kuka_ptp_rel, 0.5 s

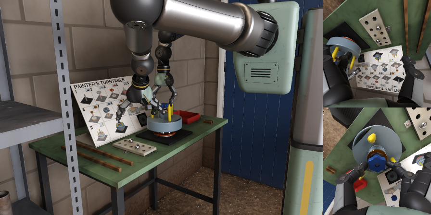R joints 109 22 -111 108 -71 13 134, 480 -76 160, 0 0 -100, 74 67 0, 42, tips 0 -31 145, 23 102 129, 0 29 147, -23 101 131. L joints 113 63 -121 133 -45 -11 23, 483 171 169, 36 -38 -85, 67 74 -4, 122, tips 0 71 145, 23 -102 129, 0 -69 147, -23 -102 129. Torso joints 759. Base. Camera -15 979 425, 42 -87 -24, -90 -43 -1

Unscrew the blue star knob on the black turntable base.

R: PTP_REL {A1 0.14, A2 -0.05, A3 -0.48, A4 0.12, A5 0.41, A6 -0.03, A7 -5.37}
R: GRIP(20.3)
R: SET_thumb({thumb_x 0.0, thumb_y 13.8, thumb_z -3.8})
R: SET_index({index_x 0.0, index_y -1.8, index_z 1.6})
R: SET_middle({middle_x 0.0, middle_y -22.3, middle_z -7.7})
R: SET_ring({ring_x 0.0, ring_y -3.9, ring_z 2.4})
L: GRIP(122.3)
